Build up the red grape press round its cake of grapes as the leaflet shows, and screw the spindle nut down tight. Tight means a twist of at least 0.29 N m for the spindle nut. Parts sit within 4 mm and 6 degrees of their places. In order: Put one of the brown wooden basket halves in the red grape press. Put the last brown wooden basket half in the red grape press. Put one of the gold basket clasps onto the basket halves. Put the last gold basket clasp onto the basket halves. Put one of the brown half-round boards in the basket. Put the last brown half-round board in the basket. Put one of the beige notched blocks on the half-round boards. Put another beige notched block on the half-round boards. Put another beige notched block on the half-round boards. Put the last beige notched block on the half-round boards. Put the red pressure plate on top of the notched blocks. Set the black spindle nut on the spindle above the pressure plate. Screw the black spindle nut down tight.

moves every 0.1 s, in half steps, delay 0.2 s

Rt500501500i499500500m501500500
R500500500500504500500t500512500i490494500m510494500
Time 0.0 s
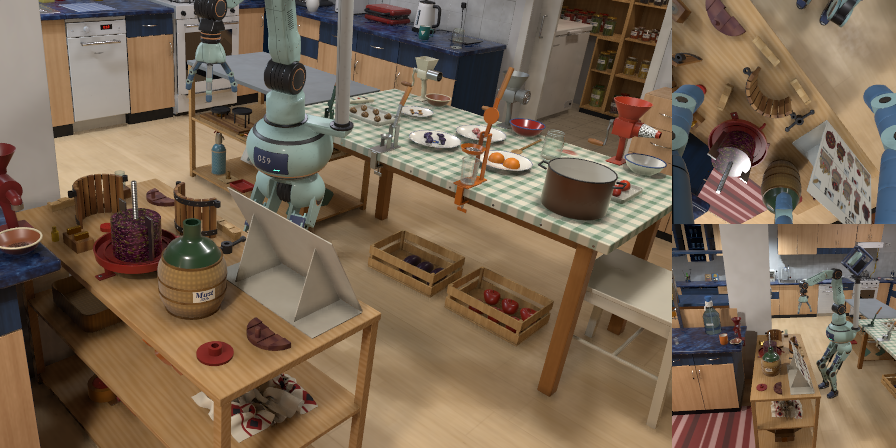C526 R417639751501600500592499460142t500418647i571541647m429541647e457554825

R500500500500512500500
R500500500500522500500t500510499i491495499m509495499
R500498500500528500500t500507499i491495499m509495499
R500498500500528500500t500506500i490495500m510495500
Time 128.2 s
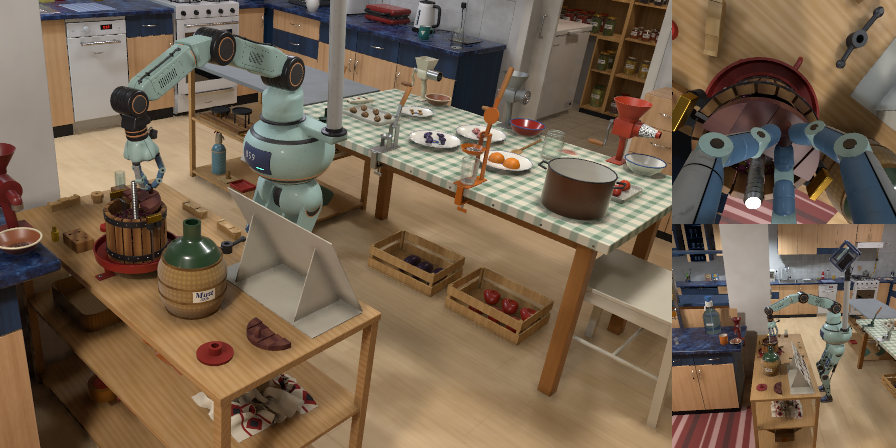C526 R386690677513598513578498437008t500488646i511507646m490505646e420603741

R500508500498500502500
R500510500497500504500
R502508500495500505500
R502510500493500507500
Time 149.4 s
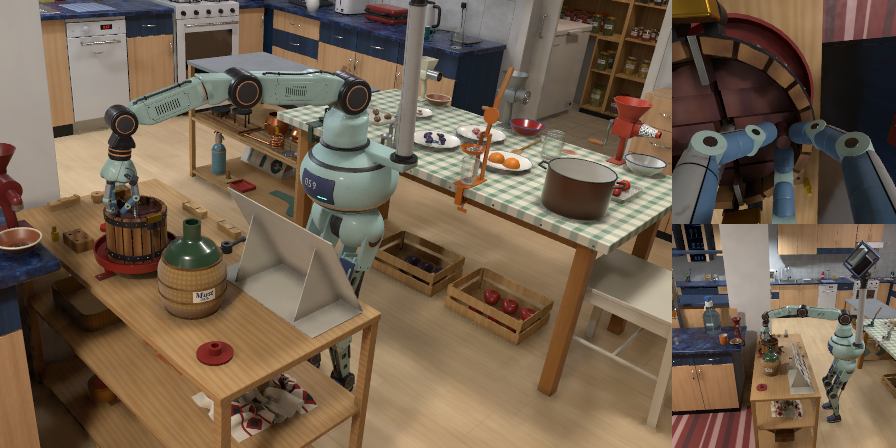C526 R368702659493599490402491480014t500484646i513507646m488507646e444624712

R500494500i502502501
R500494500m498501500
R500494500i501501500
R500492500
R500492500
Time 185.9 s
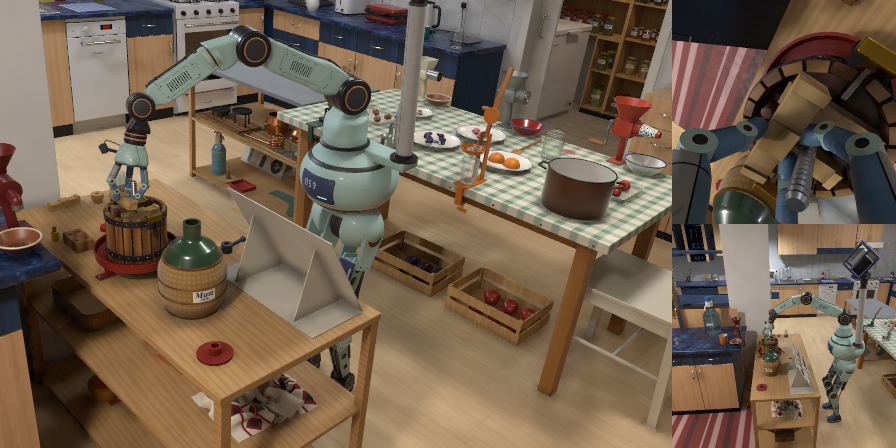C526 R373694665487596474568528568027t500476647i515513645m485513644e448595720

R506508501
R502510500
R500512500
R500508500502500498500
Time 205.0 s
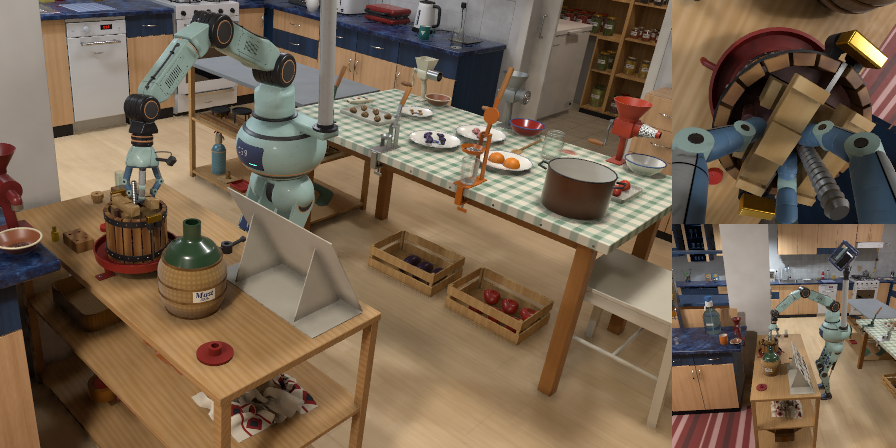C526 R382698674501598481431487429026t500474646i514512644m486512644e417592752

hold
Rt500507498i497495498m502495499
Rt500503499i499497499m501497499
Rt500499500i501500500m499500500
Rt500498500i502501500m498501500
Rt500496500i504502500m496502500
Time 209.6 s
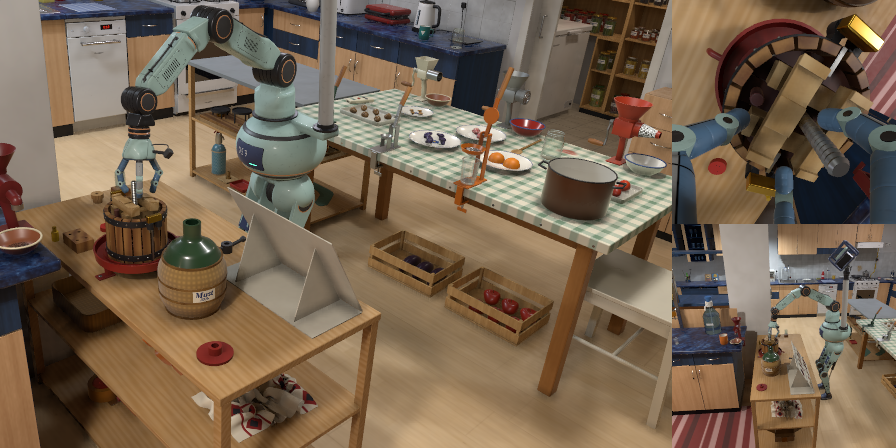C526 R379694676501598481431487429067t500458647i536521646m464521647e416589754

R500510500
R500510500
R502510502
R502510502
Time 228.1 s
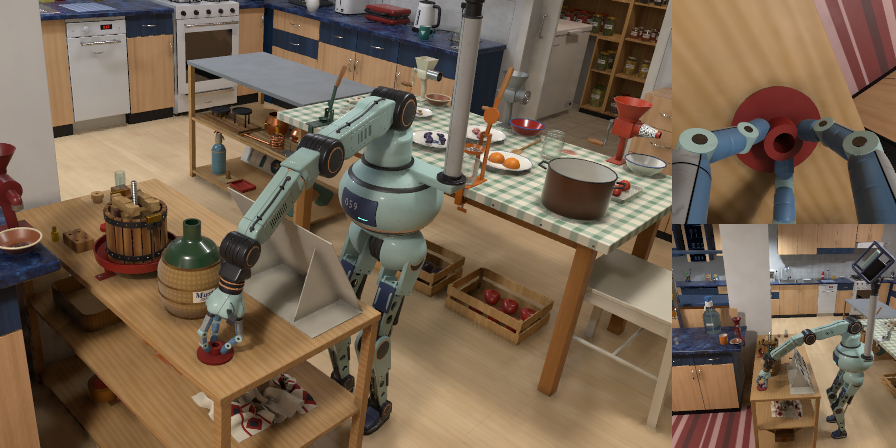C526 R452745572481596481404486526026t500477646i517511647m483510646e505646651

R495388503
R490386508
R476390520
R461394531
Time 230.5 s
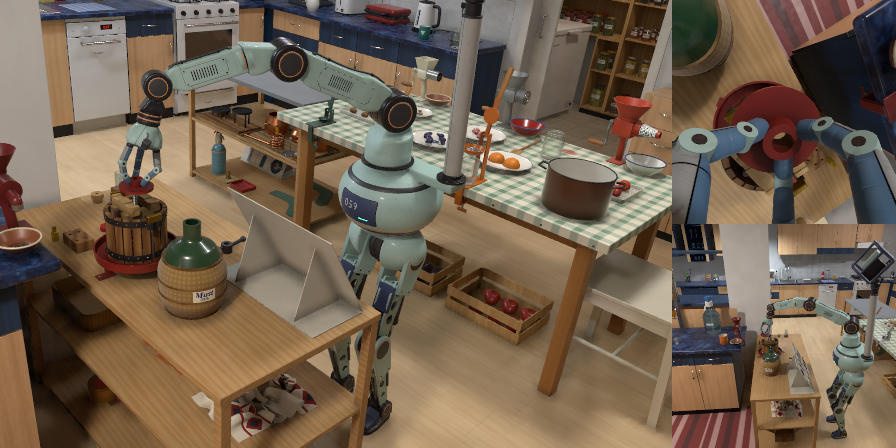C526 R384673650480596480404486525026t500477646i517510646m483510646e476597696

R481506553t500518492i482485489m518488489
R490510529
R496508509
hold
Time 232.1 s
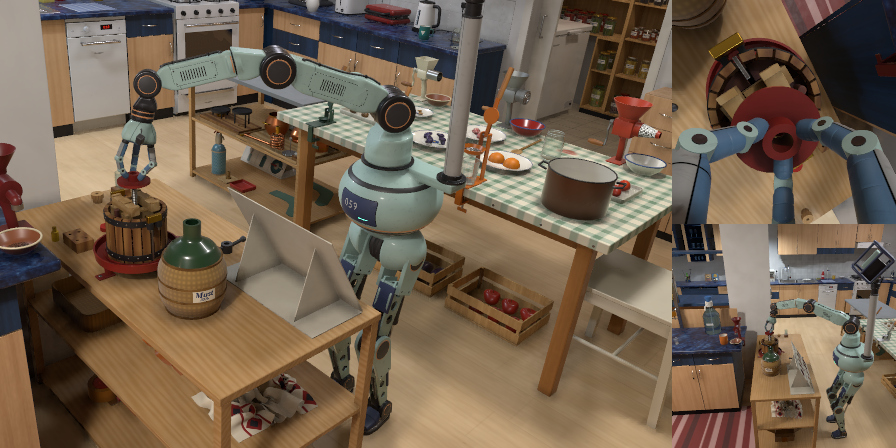C526 R377679669485597480404491525027t500476646i518510646m482509646e469605705

R500508500
R500508500t500518491i483484489
R502508500
R502508500
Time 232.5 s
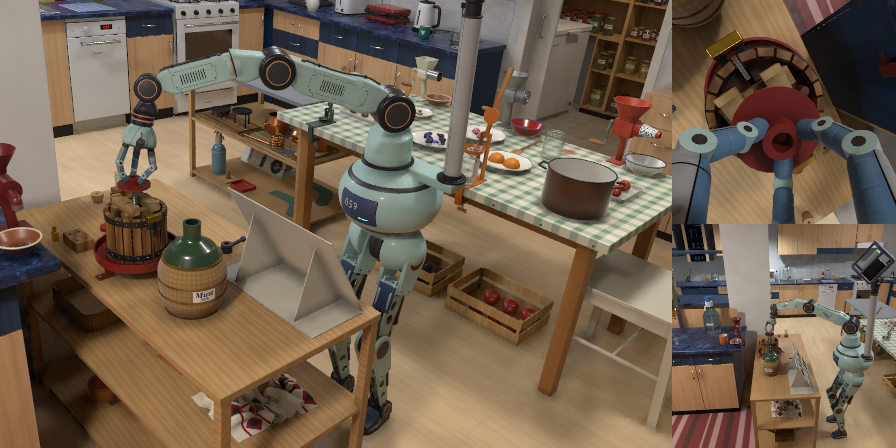C526 R377682669485597480404490525027t500476646i518510646m482509646e469606705

R500508500
R500508500498500500500
R500508500
R502508500
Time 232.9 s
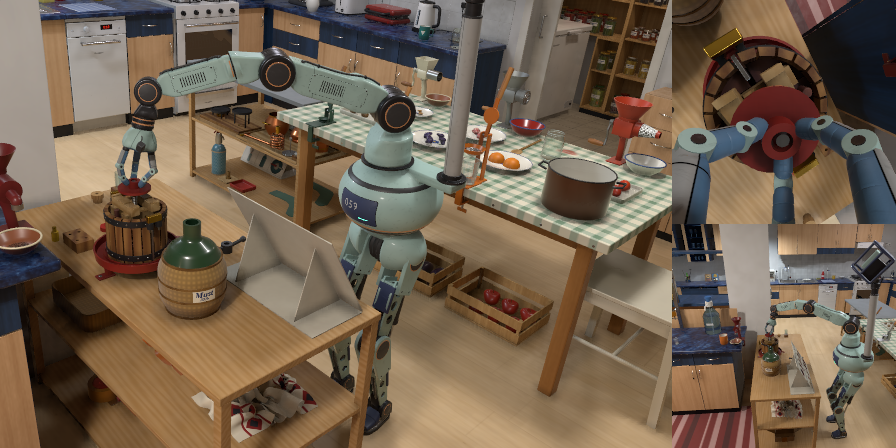C526 R377684669485597479404491525027t500476646i518509646m483509646e469607705

R502508500
R502508500
R500510500t500519491i482486489m516488490
R500508500
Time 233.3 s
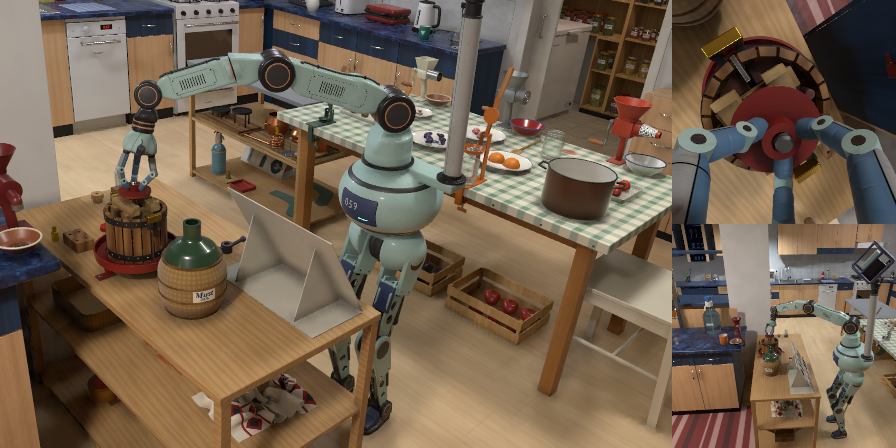C526 R377687669485597479404491525027t500476646i518509646m483509645e468608705

R500508500
R500508500
R502508500
R502508500
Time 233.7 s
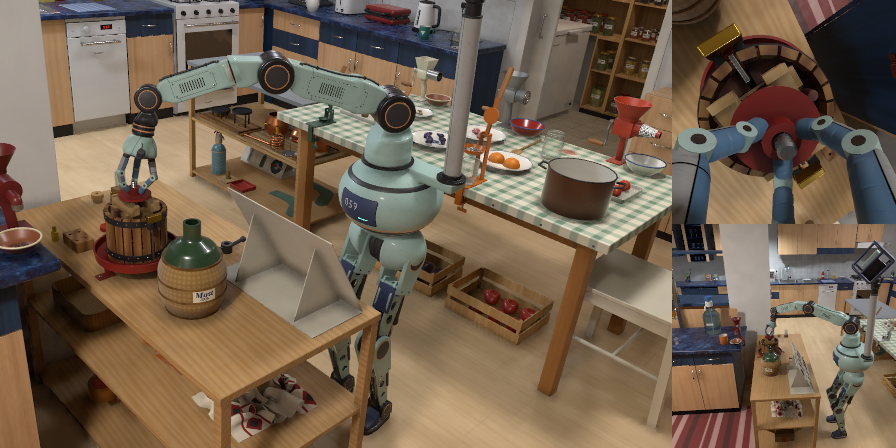C526 R377690669485597479404491525027t500476646i518509646m483509646e468609705

R500508500
R500508500
R500498500
hold
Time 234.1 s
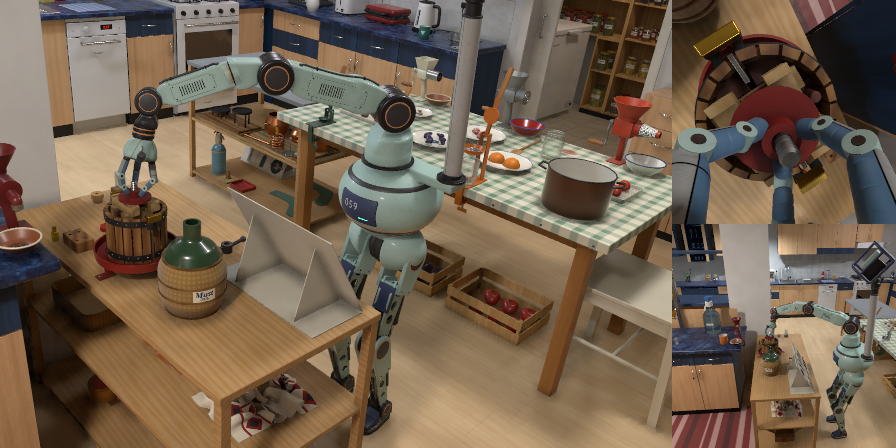C526 R377691669485597479404491525027t500476646i518509646m483509645e468610705

R500498500
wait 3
R500500500t500514494i488490493m512491493
Rt500504499i496497499m504497499
R500498500t500499500i501501500m499501500
Rt500497500i503502500m497502500
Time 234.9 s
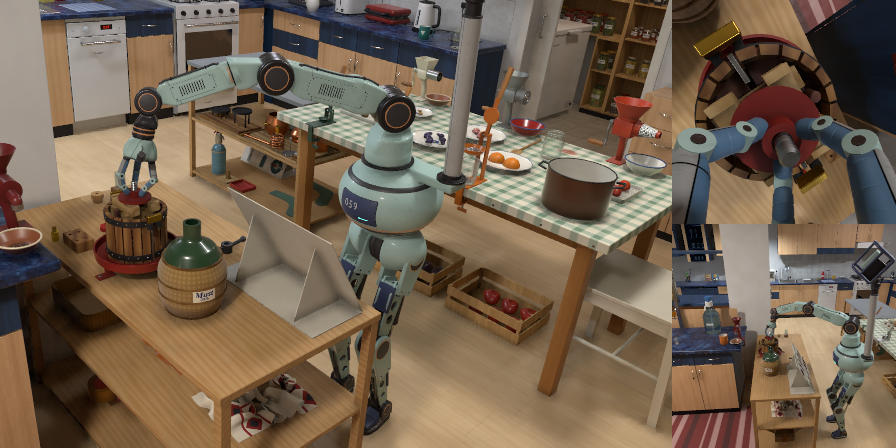C526 R377691669485597479404491525027t500476646i518509647m483509646e468610705

Rt500495499i505503499m495503499
Rt500493500i509505500m492505500
Rt500496500i506504500
Rt500499500m496503501
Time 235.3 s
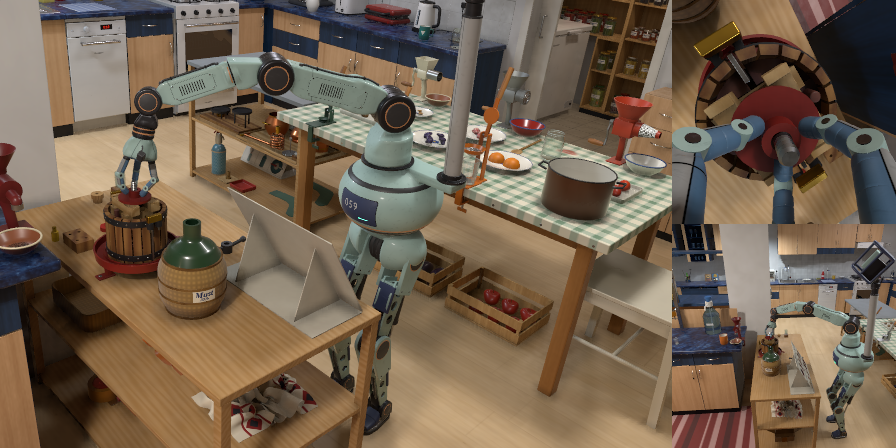C526 R377691669485597479404491525039t500470646i523513646m477512646e468610705

Rt500501500
hold
R500500500m499501501
R500498500
hold
R500494500
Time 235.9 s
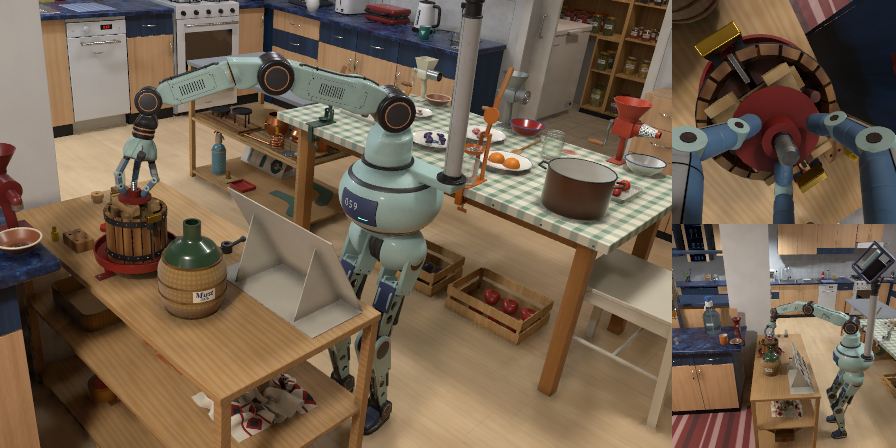C526 R377690669485597479404491525045t500469646i527515647m474515646e468610705

R500488500
R500482500
R500480500
R500478500
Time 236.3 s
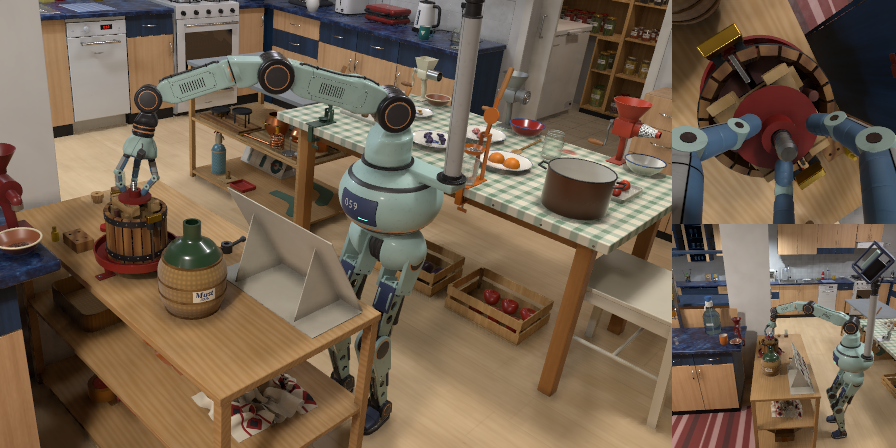C526 R377689669485597479404491525046t500469646i527515647m473515647e468609705

R500480500
R500488500
hold
hold
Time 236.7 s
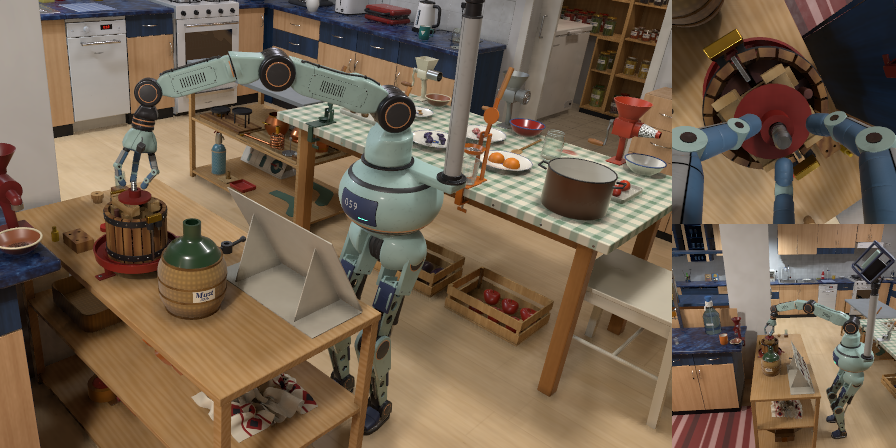C526 R377684669485597479404491525046t500469646i527515647m473515647e469607705

R500498500t500499500i501501500m499501499
R500484500502498500500t500498500i502502500m498501499
R502468502502494500500m498501500
R509460506504486501500
R520462514506478501500t500499500
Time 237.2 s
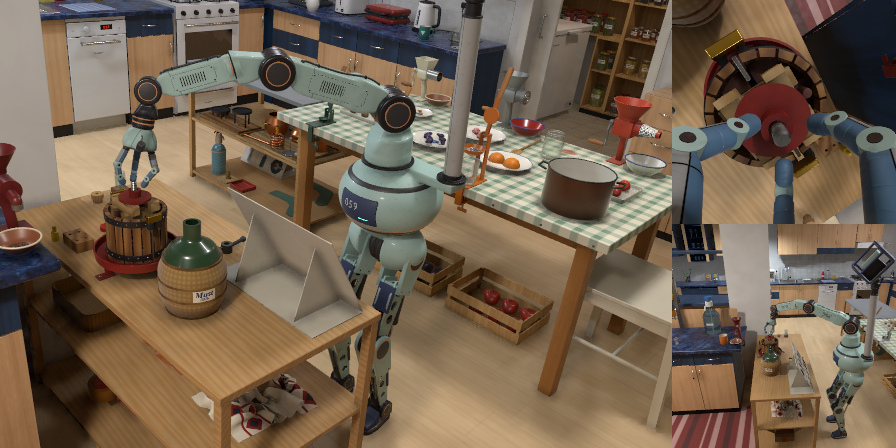C526 R377683669485597479404491525048t500468646i528516647m473516646e469606705

R541482529510468502500
R561504543512462502500
R574524547510456502500
R579542544510450500500
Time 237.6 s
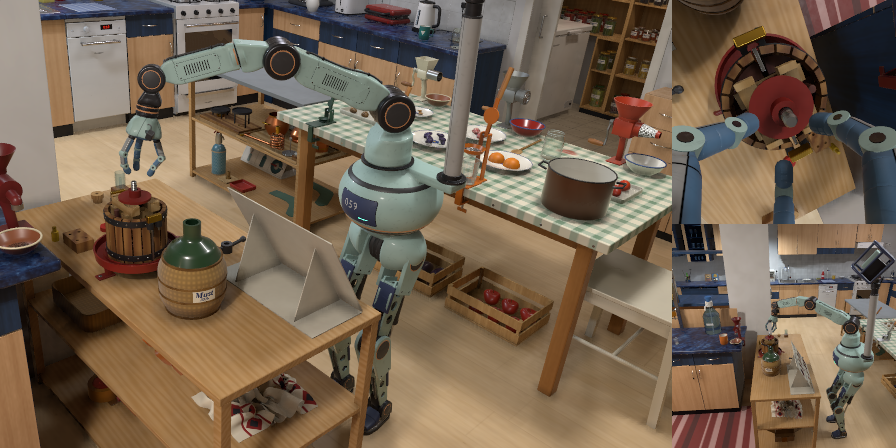C526 R382676672487597481401488508051t500467646i529517647m471517647e472597706

R574562539512448500500
R567574534510450500500
R566578529511452498500
R566580529511452498500
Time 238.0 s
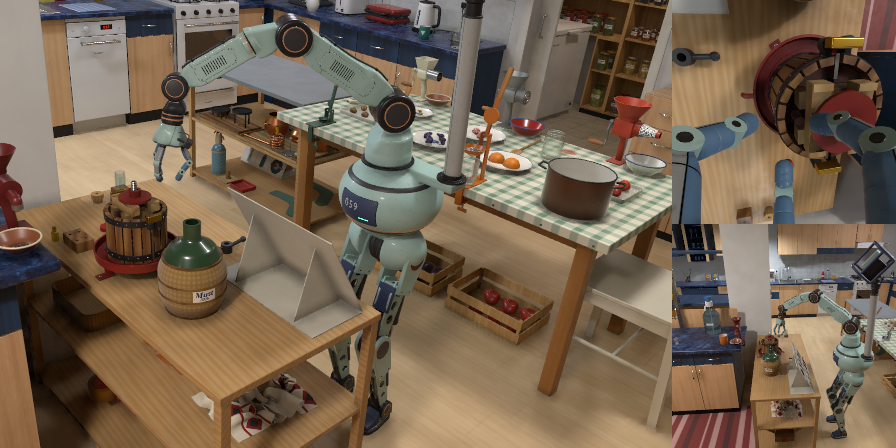C526 R399685682491598485405487471051t500466646i529517647m471517647e479583709

R566580527511452498500
R566580527509450498500
R566578527509450498500
R566580529510452500500
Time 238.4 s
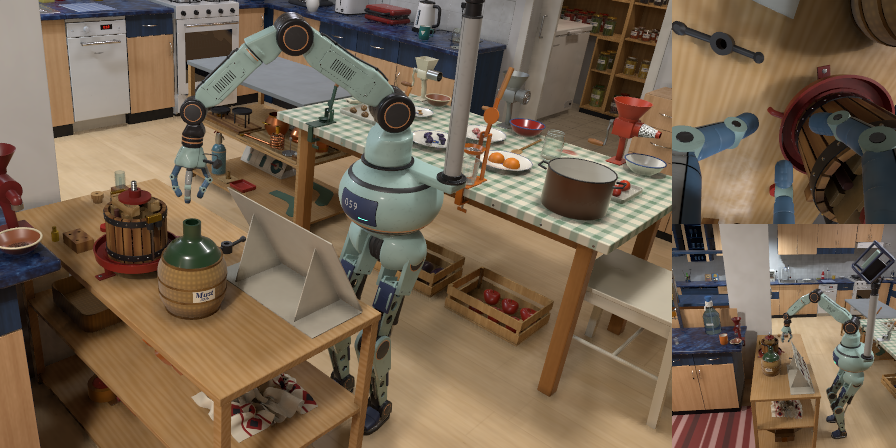C526 R413703689496599490422491438051t500466646i529517647m471517647e479583709

R568580530510452500500
R564578527508454500500
R557574523508460500500
R545568519506466499500
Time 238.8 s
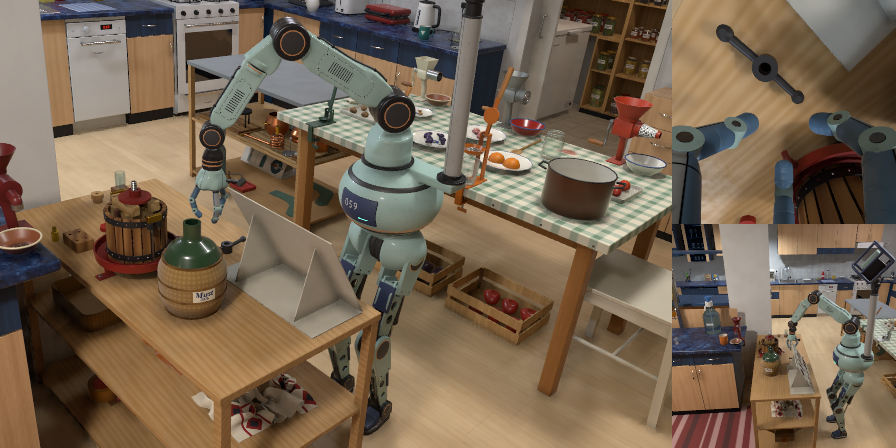C526 R428720696499600496451496413051t500466646i529517647m471517647e477586709

R526554511504480499500
R511538504
R502518500
R500504500500500500500
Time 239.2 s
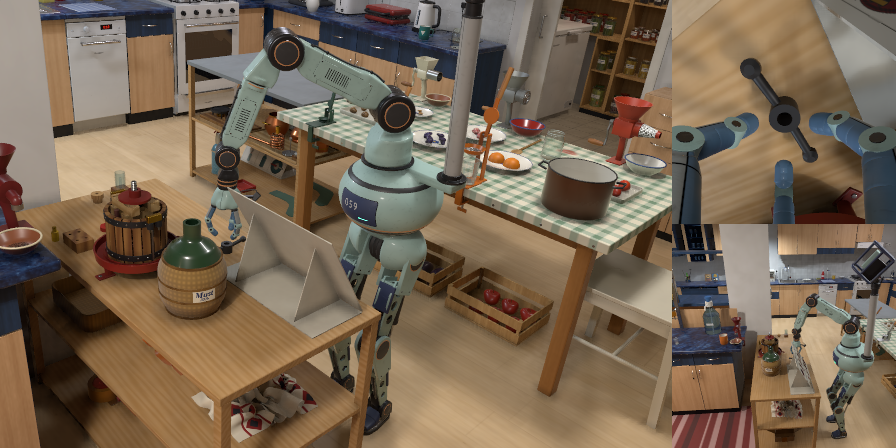C526 R438735700500600500474500403051t500466646i529517647m471517647e473594707

hold
hold
R496510499500500502500
R495520497500498502500
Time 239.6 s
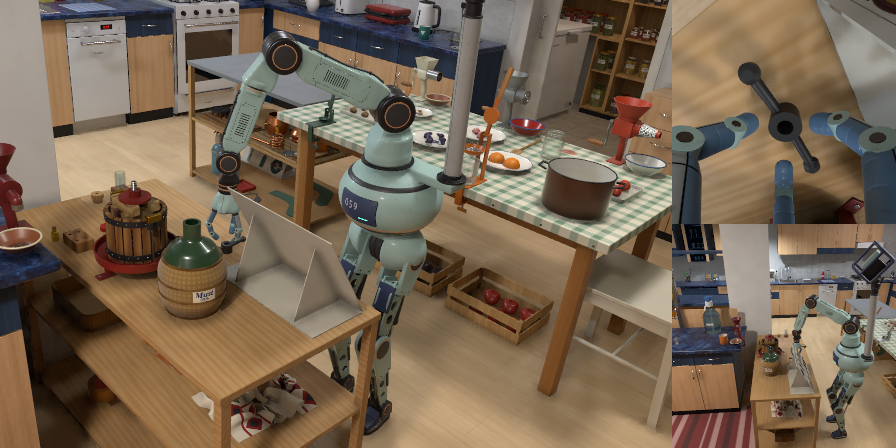C526 R438737700500600500474500403051t500466646i529517647m471517647e473595707

R496528497
R498532500t500504500i496497500m505497500
R500530500
R500522500t500504500i496497500m505497500
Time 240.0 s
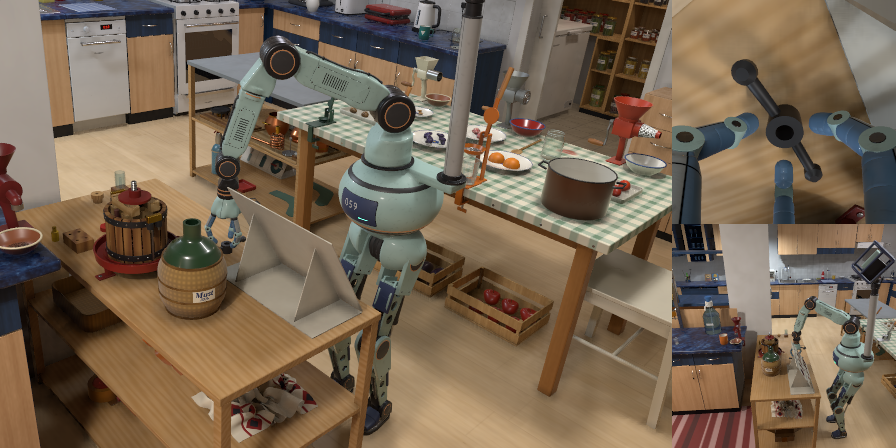C526 R437742700500600500475500403051t500467646i529517647m471516647e471599706

R500512500t500504500i495498500m505497500
Rt500504500i495498500m505497500
R500500498t500504500i495498500m505497500
Rt500504501i500499500m505497500
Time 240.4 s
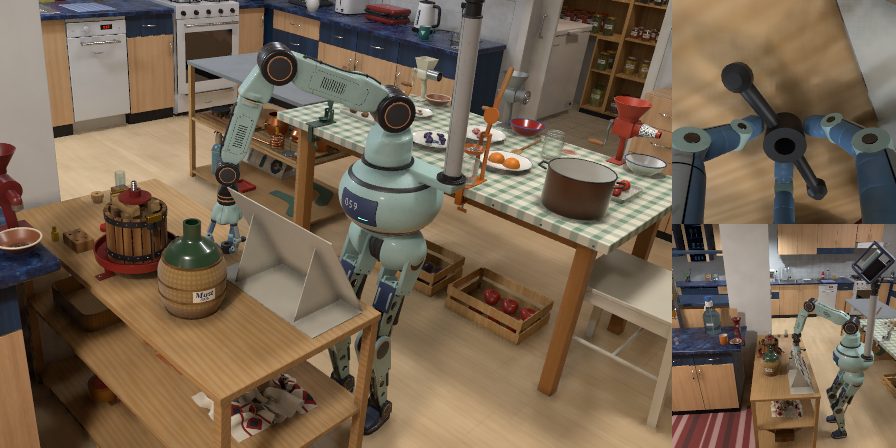C526 R437746700500600500475500403038t500472646i523514647m478513647e470603706

Rt500504500i500500499m501500499
Rt500502499i495497498m504498498
R500500498t500507497i487493495m511494495
Rt500512494i480489491m518490491
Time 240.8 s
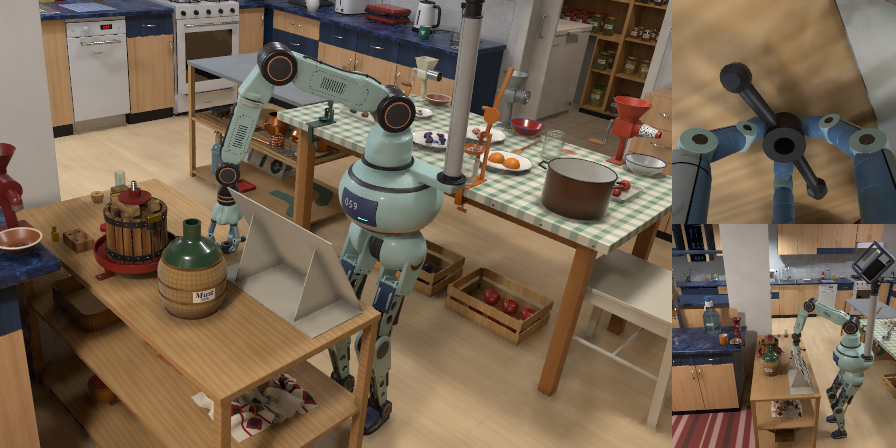C526 R437746700499600500475500403033t500476647i523513647m480511647e470603706

Rt500515494i479488490m520490490
Ri481489490m519491490
hold
Rt500512495i484490492m515493492
Rt500509496i487492494m512494494
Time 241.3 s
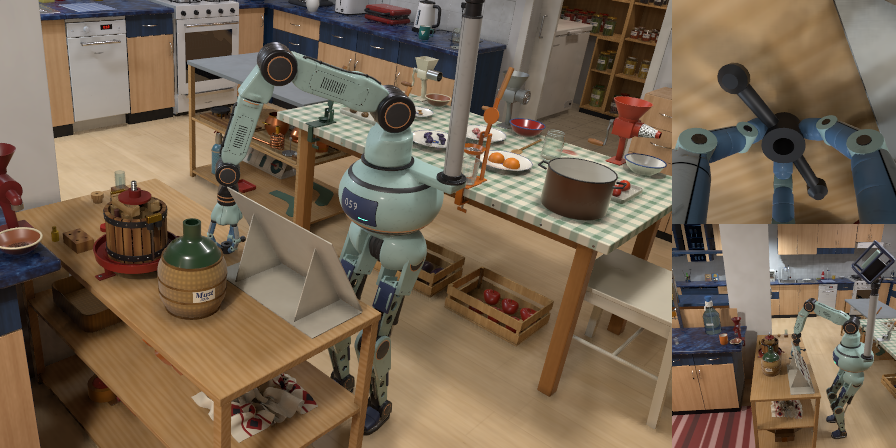C526 R437746700499600500475500403029t500476646i520512646m482509646e470603706

hold
R500498500
Rt500510496
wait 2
R500484500
R500466500
R500444500
R502424502t500511495i486491493m513494494
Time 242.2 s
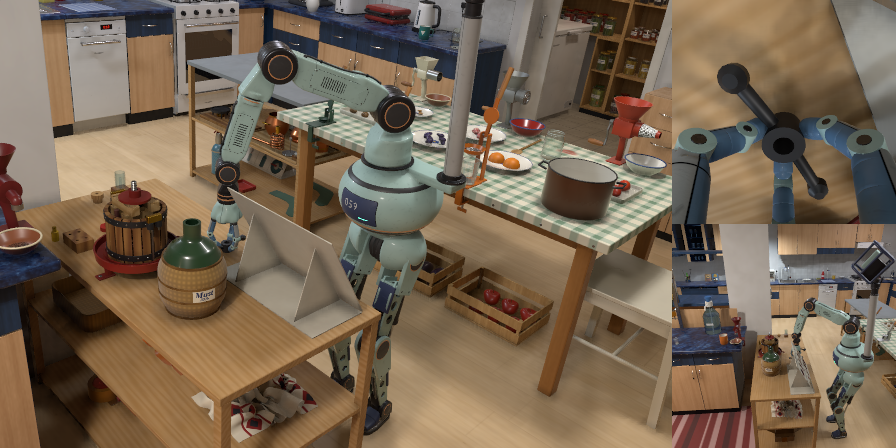C526 R437744700499600500475500403029t500476646i520512646m482509646e470602706

R500408502t500512495i484490492m515493493
R500404500t500514494i482489491m517492492
R500410500i481488490m518491491
R500422500t500514494
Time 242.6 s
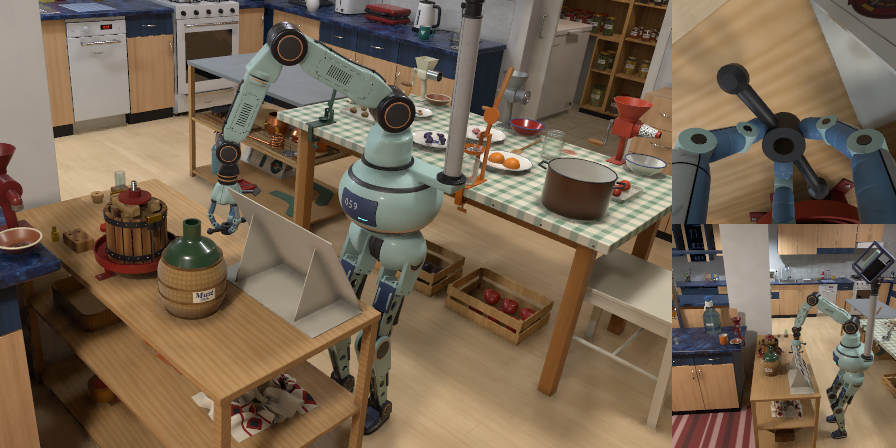C526 R437724700499600500475500403029t500476646i521512646m482510646e478585708

R500444500m517491491
R500466502
R498482502
R500494500
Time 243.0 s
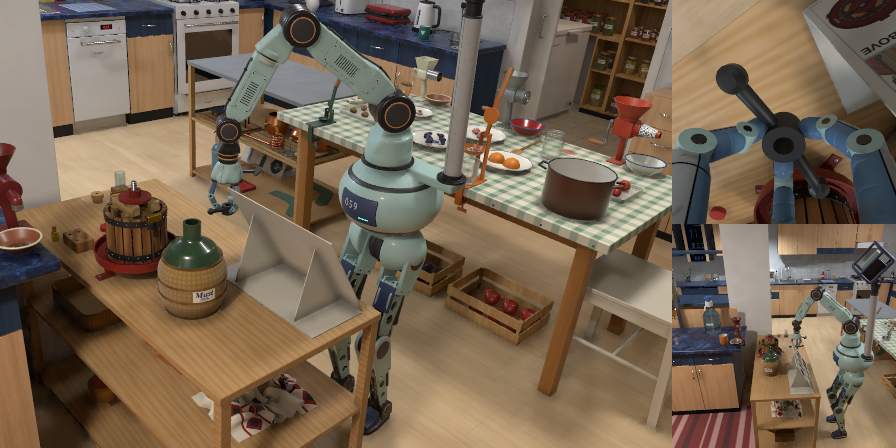C526 R437712700499600500475500403029t500476646i521511646m483509646e484577709

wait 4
R500500500
hold
hold
hold
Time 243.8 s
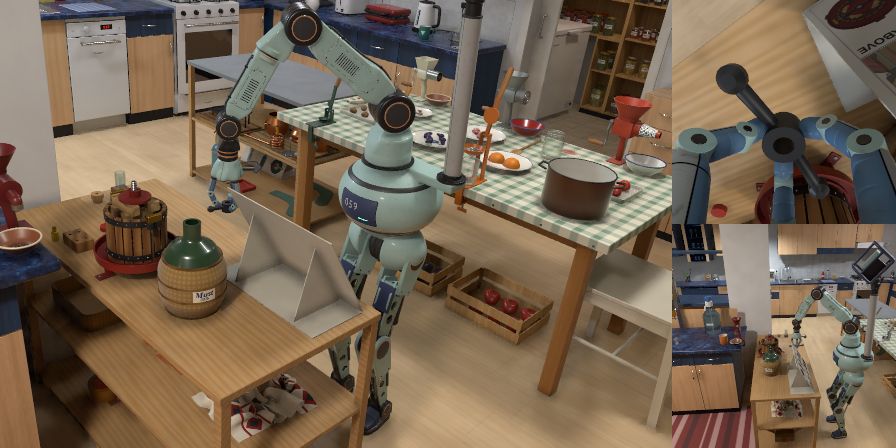C526 R437711700499600500475500403029t500476646i521511646m483509646e485576710

B500499500
B500496500
B500491500
R498500502 B500485500
B500481500
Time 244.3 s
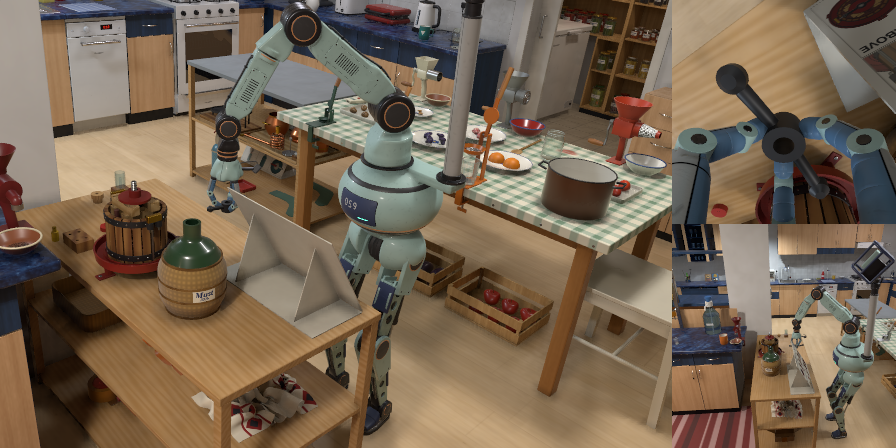C526 R437711700499600500475500403029t500476646i521511646m483509646e484576710

B499477501
B499473501
Rt501515493m516490491 B500471500
B500468500
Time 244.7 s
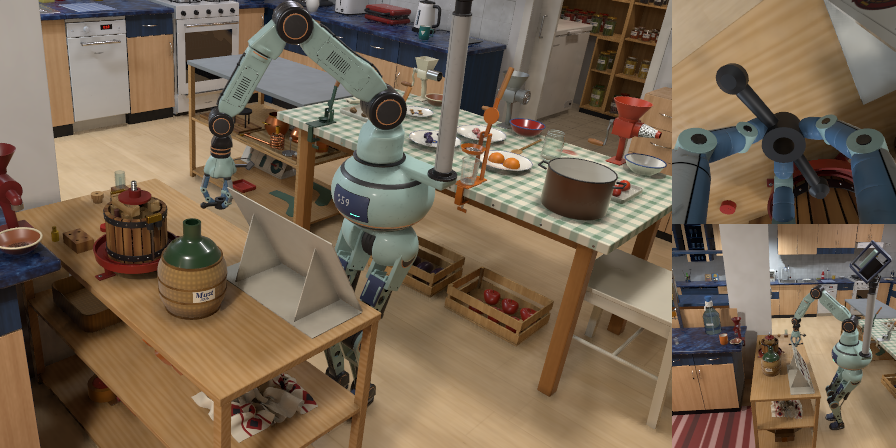C526 R430711707499600500475500403029t500476646i521511646m483509646e478576716

B499466501
R500498500 B499464501
B500464500
B500464500
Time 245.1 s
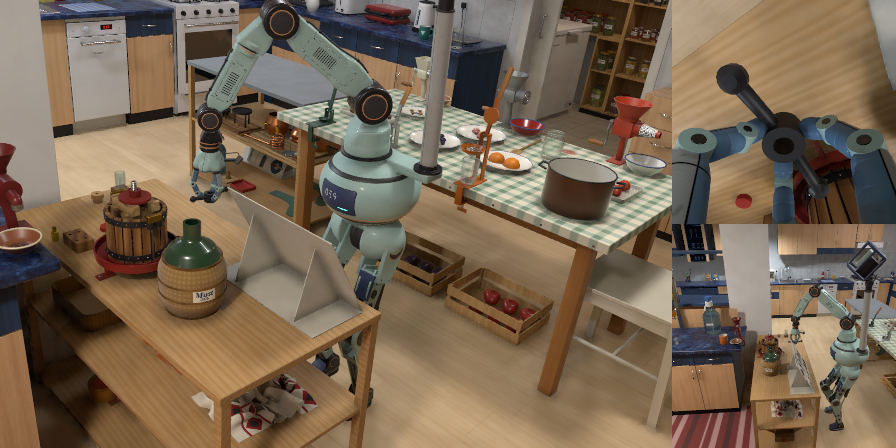C526 R418711718499600500476500403029t500476646i521511646m483509646e466576728

B499465501
B499465501
B499467500
B500469500
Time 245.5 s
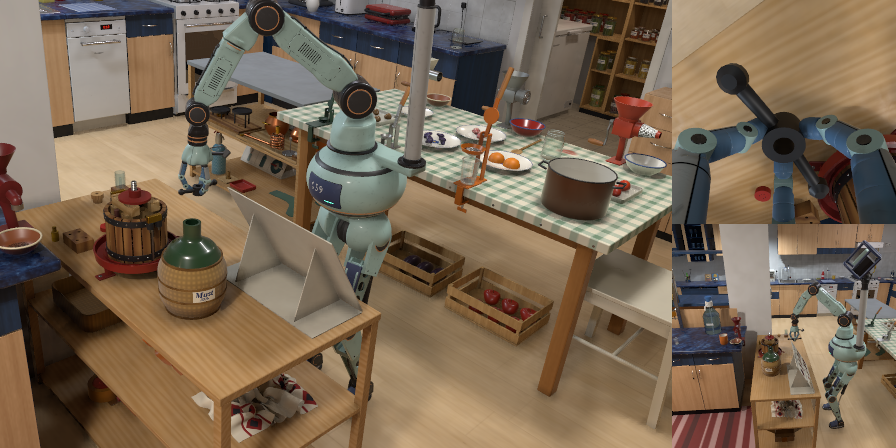C526 R409711728499600500476500403029t500476646i521511646m483509646e457576737

B500473501
B500476501
B499480500
B499485500
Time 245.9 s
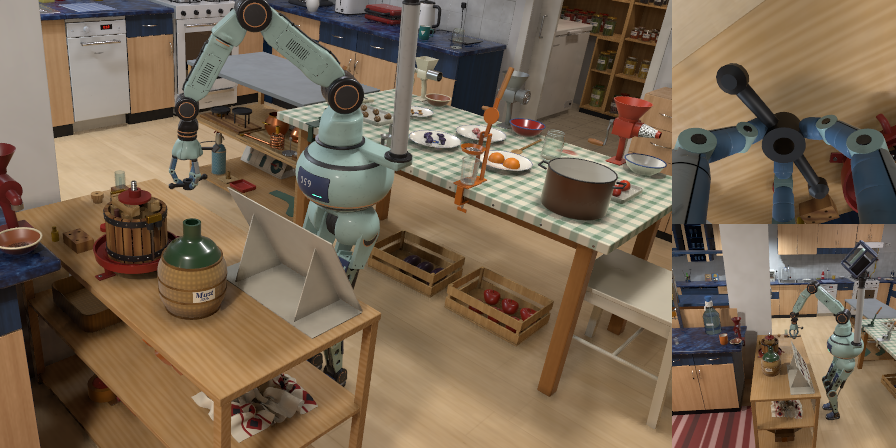C526 R399711737500600500476500403029t500476646i521511646m483509646e447576746

B500490500
B500494500
hold
hold
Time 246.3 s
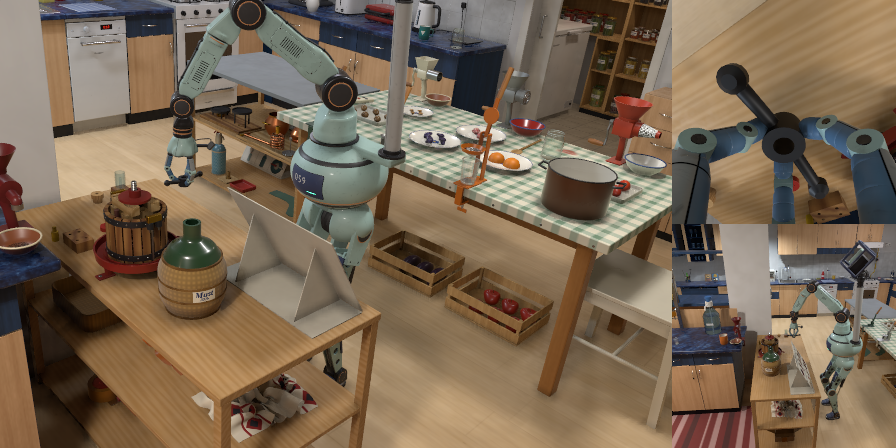C526 R395711742499600500476500403029t500476646i521511646m483509646e443576751

hold
hold
hold
R496486489
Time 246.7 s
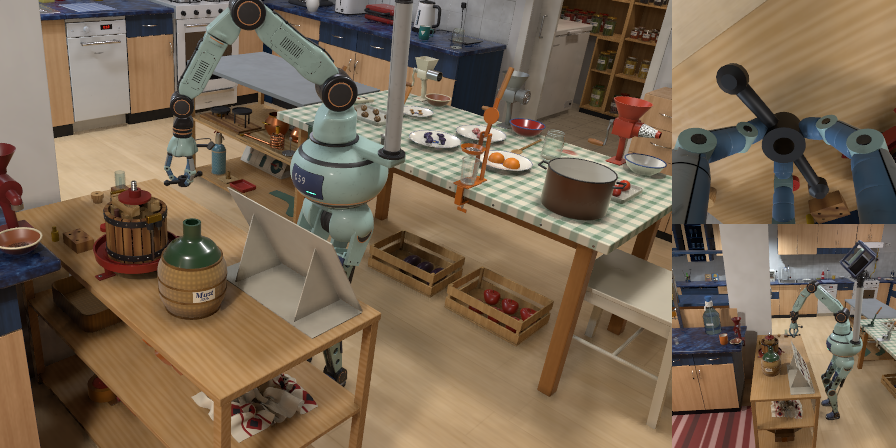C526 R395711742499600500476500403029t500476646i521511646m483509646e442576752

R493472474
R490454457
R487438442500502500500
R481428429
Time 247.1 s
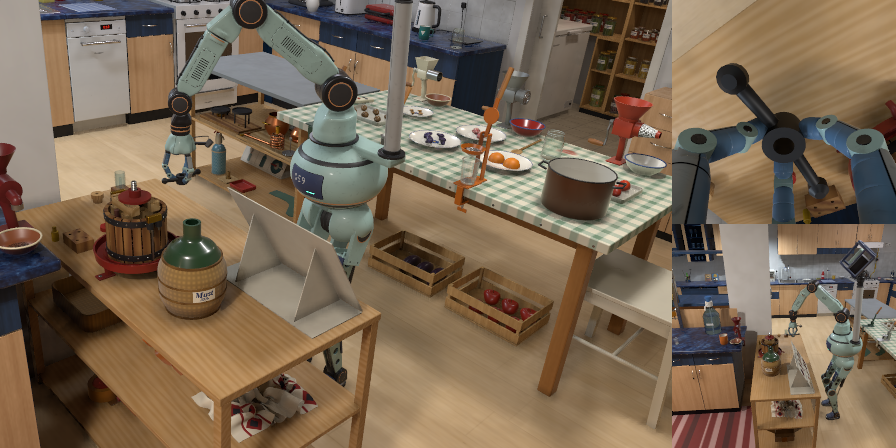C526 R394706736499600500476500403029t500476646i521511646m483509646e445574750

R479426422
R477430418498502498500
R478434414t501515493m515490492
R477442410500502500500
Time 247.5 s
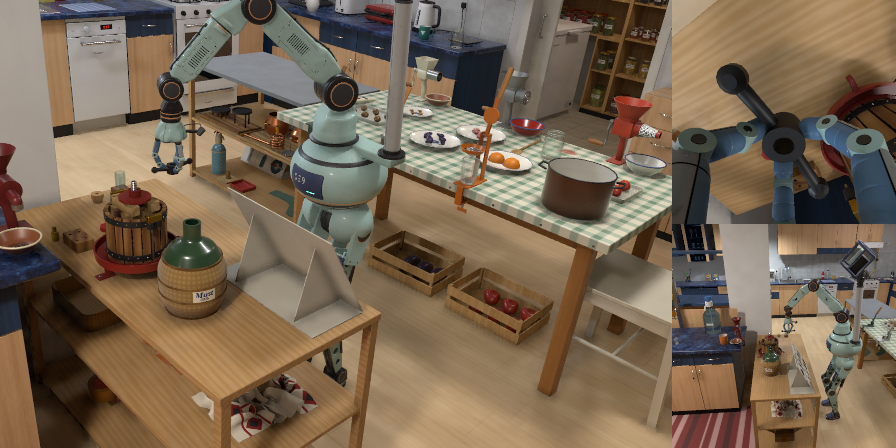C526 R390692722500600500475500403029t500476646i521511646m483509646e449570746

R474448405
R473456401498502500500
R473466401
R473472397
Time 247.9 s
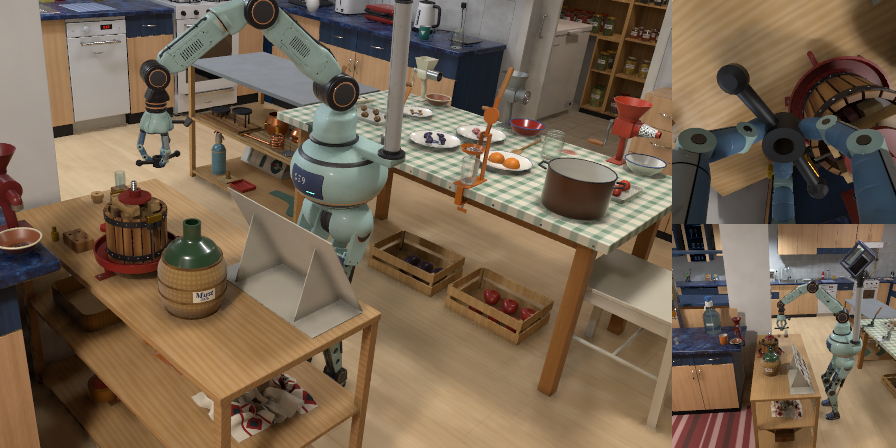C526 R385679701500600500473500404029t500477646i520512646m482509646e451572738

R473480399
R475488407498502500500
R479494422
R486504448
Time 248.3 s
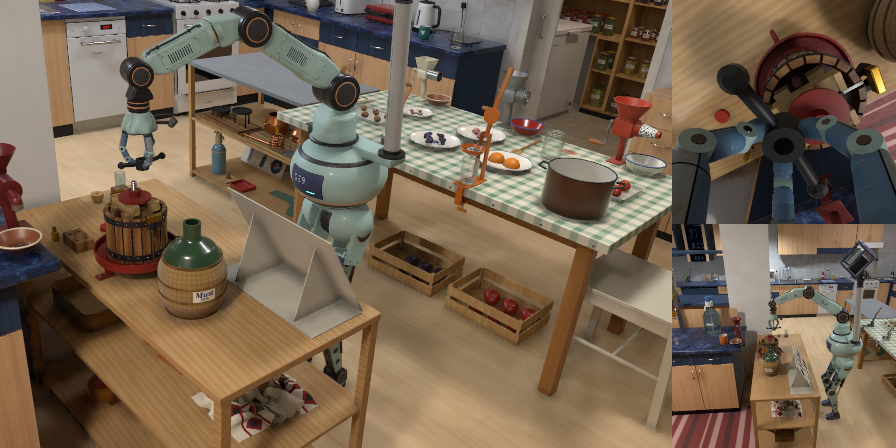C526 R379674679501600500473500404029t500477646i520512646m482509646e448583728

R493512474
R498508489
R498500498500500502500
hold
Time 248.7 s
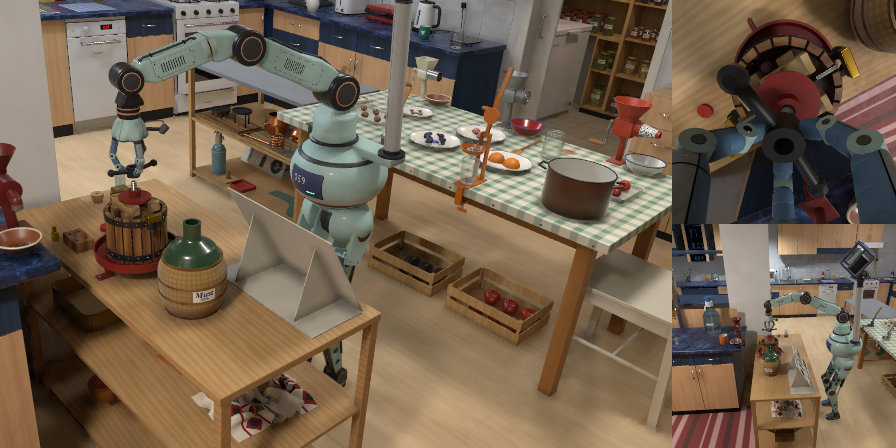C526 R377676669501600500472500404029t500477646i520512646m482509646e444595721

R500498500
hold
R502502498
R502506498t501515493i481487489m515491492
R502510498500500502500
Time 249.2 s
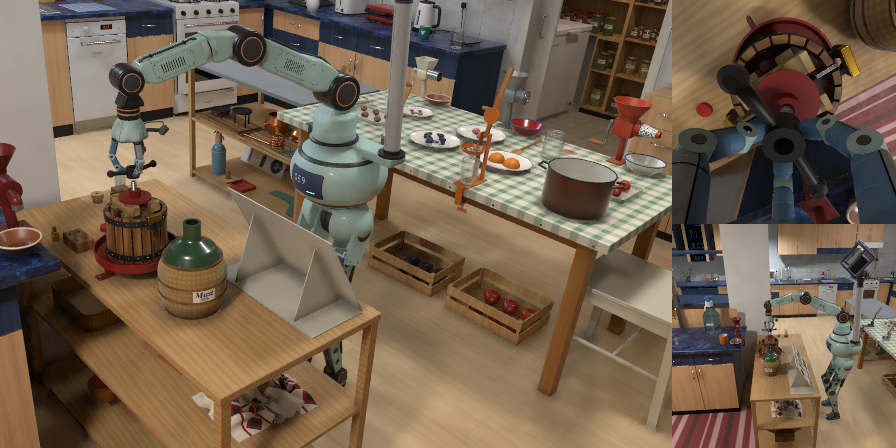C526 R377676669500600500472500404029t500477646i520512646m482509646e444596721

R502510498
R500508498
R500508498
R500510500
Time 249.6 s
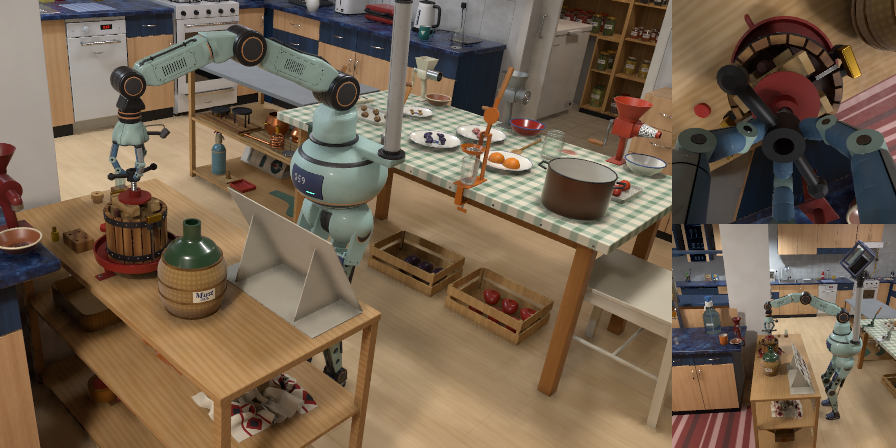C526 R377678668499600499472499404029t500477646i520512646m482509646e445595720

R502510500
R500508500
R500498500
hold
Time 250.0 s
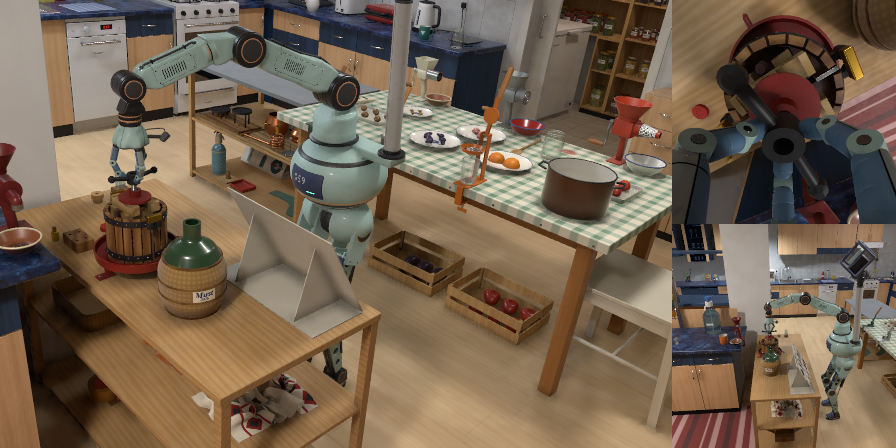C526 R377680668499600499472499404029t500477646i520511646m482509646e444596720

hold
hold
hold
hold
